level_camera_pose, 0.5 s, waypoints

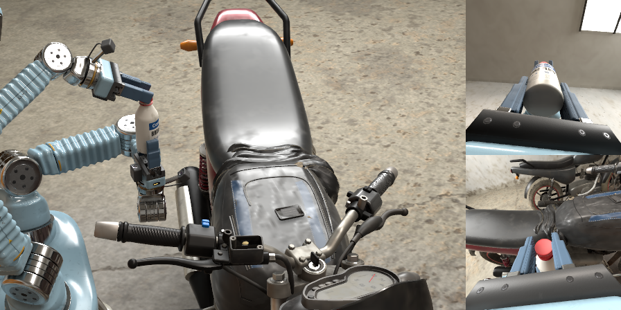R -189 932 1545, 86 46 20, 23 0 -97, 31. L -190 1059 1545, 0 -100 -1, -42 -1 91, 55. Camera 1961, 1 58 81, 100 -1 0
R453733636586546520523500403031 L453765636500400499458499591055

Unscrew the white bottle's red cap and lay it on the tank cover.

R453733636587546520523500403001 L453766636500400500560500580048
